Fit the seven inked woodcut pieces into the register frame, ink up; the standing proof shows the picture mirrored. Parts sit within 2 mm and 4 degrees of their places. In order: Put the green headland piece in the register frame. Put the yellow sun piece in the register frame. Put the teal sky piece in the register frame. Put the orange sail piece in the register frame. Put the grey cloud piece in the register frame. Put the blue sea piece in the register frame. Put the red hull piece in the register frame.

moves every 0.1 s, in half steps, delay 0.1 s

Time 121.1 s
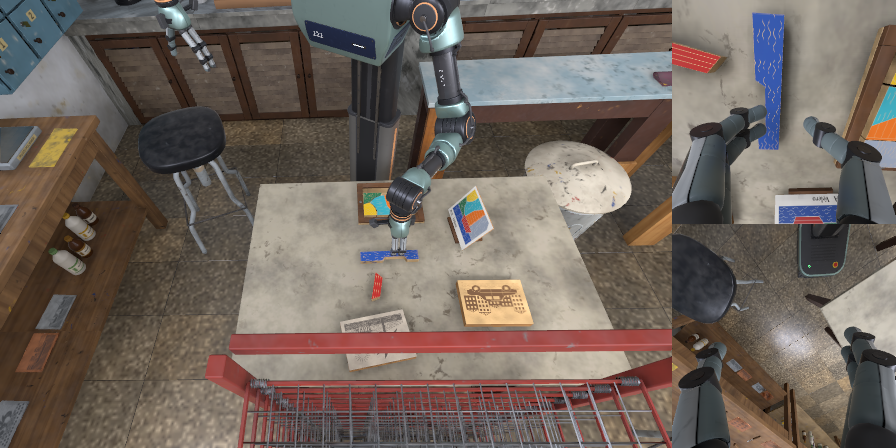C556 R390637492500600500584500446126t500425646i512574647m488574647e399557568 L536728383500600501499499600040t500530645i512473646m488473647e582675449

Lt500498500i500501500
L501498499t500494499i500503499m500503499
Lt500500501i500500501m500501500
Lt500497500i500502500m500503500
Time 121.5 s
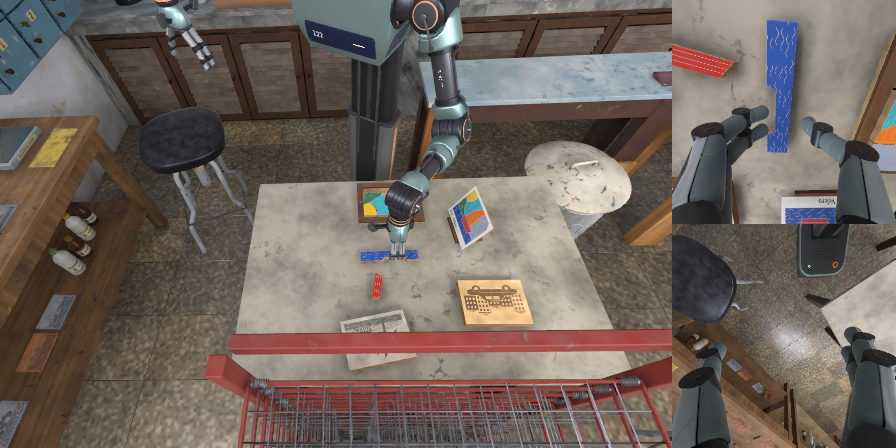C556 R391636492500600500584500446126t500425646i512574647m488574647e399557569 L536728381500600500499500600034t500527645i512476646m488476646e580675447

L501500501t500500501i500498501m500499501
L500508500
L499516501t500496500i500503500m500503500
L497522500t500497499i500503499m500503499
L500526500t500494499i500506499m500506499
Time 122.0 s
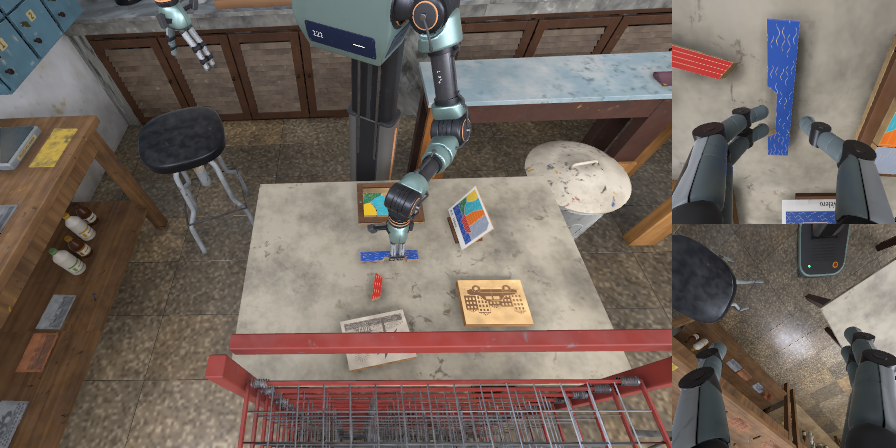C556 R390637492500600500584500446126t500425646i512574647m488574647e399557568 L535730380500600500499500600033t500525646i512475647m488476647e579675447

L500526500t500499500i500501500m500501500
L501522501t500497500i500502500m500502500
L501514501t500501501i500500501m500499501
L501508501m500499500
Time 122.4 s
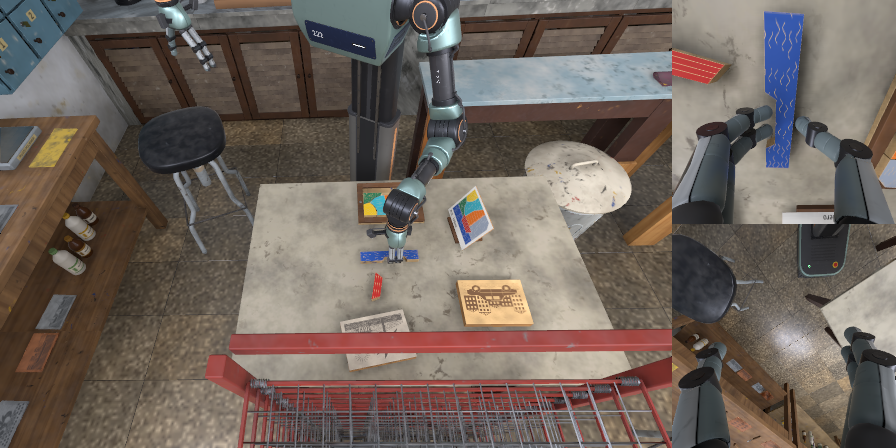C556 R390637492500600500584500446126t500425646i512574647m488574647e399557568 L535735380500600500499500600025t500521645i512479646m488480646e577676448

L501504501m500499500
hold
hold
Lt500494500i500506500m500505500
hold
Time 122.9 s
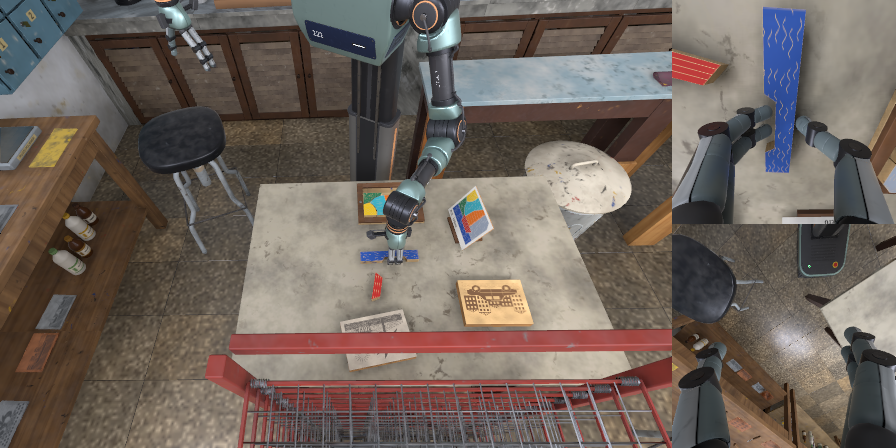C556 R390637492500600500584500446126t500425646i512574647m488574647e399557568 L535737380500600500499500600026t500522646i512479647m488479646e576676448

Lt500494500i500506500m500505500
Lt500498499i500502499m500501500
Lt500495498i500504498m500502499
Lt500492496i500507497m500505498
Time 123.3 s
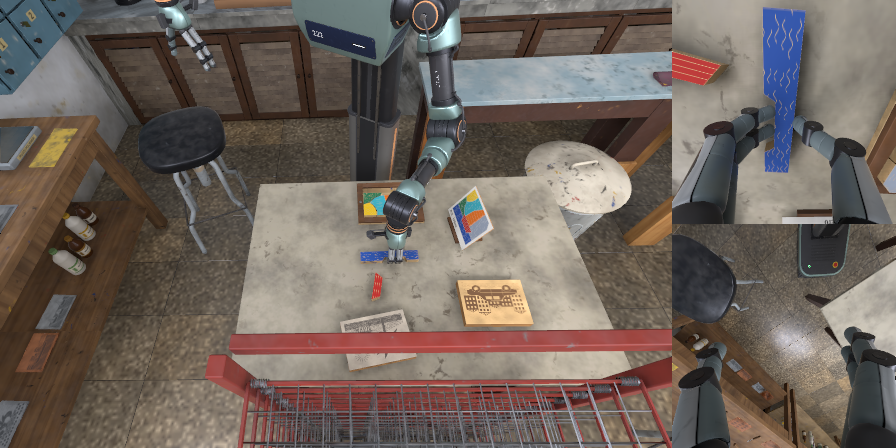C556 R390637492500600500584500446126t500425646i512574647m488574647e399557568 L535737380500600500499500600019t500518646i512483647m488482647e576676448

Lt500491497m500506498
hold
Li500507498
hold
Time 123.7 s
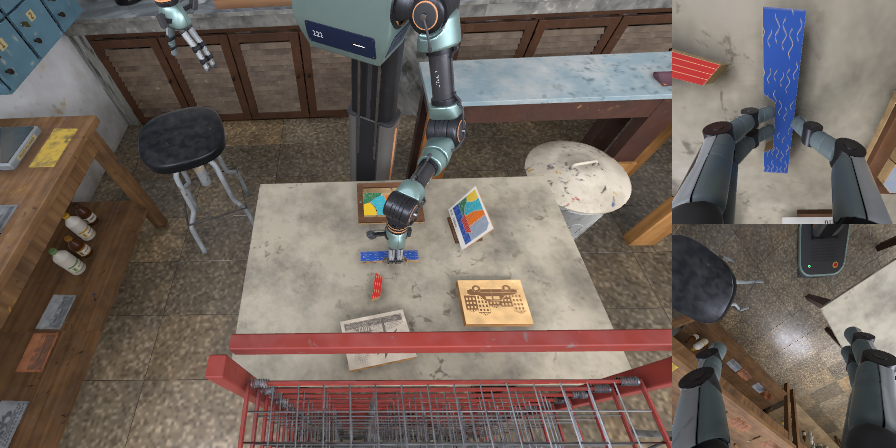C556 R390637492500600500584500446126t500425646i512574647m488574647e399557568 L535737380500600500499500600017t500517646i512483647m488483646e576676448

hold
L501486501
L501474504
L503466516
L505462530
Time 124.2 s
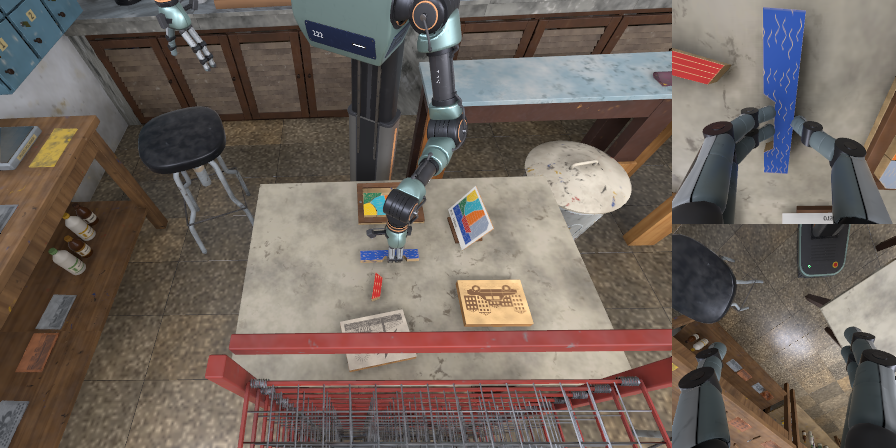C556 R390637492500600500584500446126t500425646i512574647m488574647e399557568 L535734380500600500499500600017t500517646i512483647m488483646e577676448

L508466557
L507472585
L508482608
L510490622
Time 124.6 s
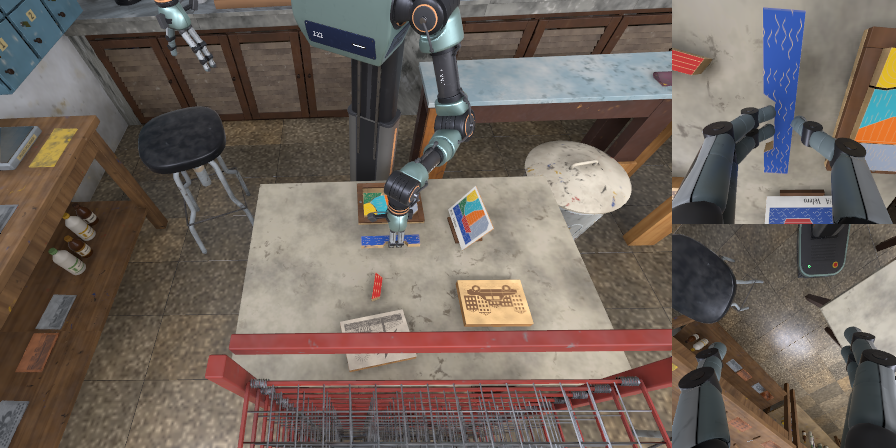C556 R390637492500600500584500446126t500425646i512574647m488574647e399557568 L536728392500600500499500600017t500517646i512483647m488483646e584676455

L510496628
L510500628
L510502628
L510504622
